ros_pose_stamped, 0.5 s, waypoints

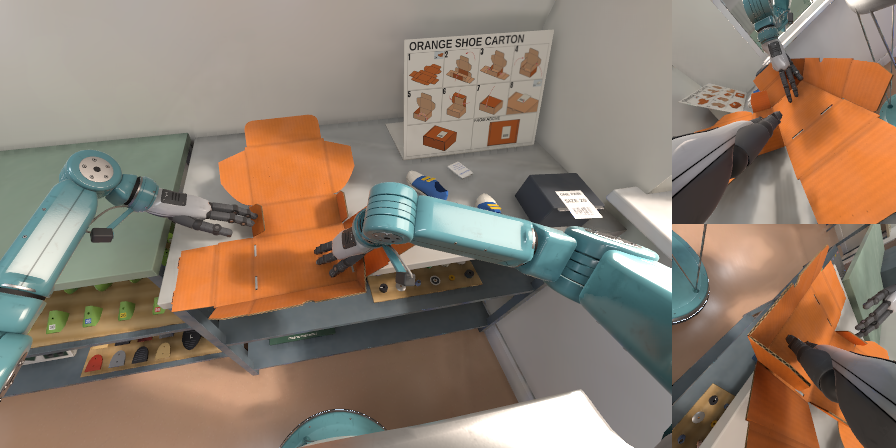R 447 -128 833, 29 -48 -83, 28 87 -41, 30, tips 56 104 74, 27 145 95, 3 153 102. L 541 199 840, 0 -5 -100, -10 99 -5, 29, tips 56 -104 75, 28 -143 97, 4 -151 104. Base. Head -10 52. Camera 150 -13 1331, 61 -11 -79, -17 -99 0
right_pose: {position: {x: 0.4469, y: -0.1276, z: 0.8334}, orientation: {x: 0.103, y: 0.951, z: -0.233, w: 0.177}}
right_gripper: {position: 0.0299}
right_thumb: {thumb_x: 0.0559, thumb_y: 0.1040, thumb_z: 0.0741}
right_index: {index_x: 0.0275, index_y: 0.1447, index_z: 0.0955}
right_middle: {middle_x: 0.0033, middle_y: 0.1531, middle_z: 0.1021}
left_pose: {position: {x: 0.5415, y: 0.1989, z: 0.8405}, orientation: {x: -0.051, y: 0.998, z: -0.027, w: 0.001}}
left_gripper: {position: 0.0286}
left_thumb: {thumb_x: 0.0556, thumb_y: -0.1036, thumb_z: 0.0745}
left_index: {index_x: 0.0275, index_y: -0.1433, index_z: 0.0966}
left_middle: {middle_x: 0.0036, middle_y: -0.1510, middle_z: 0.1038}
base: {forward: 0.0000, left: 0.0000, turn_left: 0.000}
head: {pan: -0.173, tilt: 0.908}

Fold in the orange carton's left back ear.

right_pose: {position: {x: 0.4457, y: -0.1336, z: 0.8238}, orientation: {x: 0.099, y: 0.944, z: -0.267, w: 0.169}}
right_gripper: {position: 0.0149}
right_thumb: {thumb_x: 0.0559, thumb_y: 0.1042, thumb_z: 0.0742}
right_index: {index_x: 0.0270, index_y: 0.1385, index_z: 0.1022}
right_middle: {middle_x: 0.0104, middle_y: 0.1460, middle_z: 0.1088}
left_pose: {position: {x: 0.5606, y: 0.1605, z: 0.8022}, orientation: {x: -0.050, y: 0.998, z: -0.028, w: 0.000}}
left_gripper: {position: 0.0298}
left_index: {index_x: 0.0269, index_y: -0.1433, index_z: 0.0964}
left_middle: {middle_x: 0.0051, middle_y: -0.1544, middle_z: 0.1008}
base: {forward: 0.0001, left: 0.0001, turn_left: 0.000}
head: {pan: -0.171, tilt: 0.908}
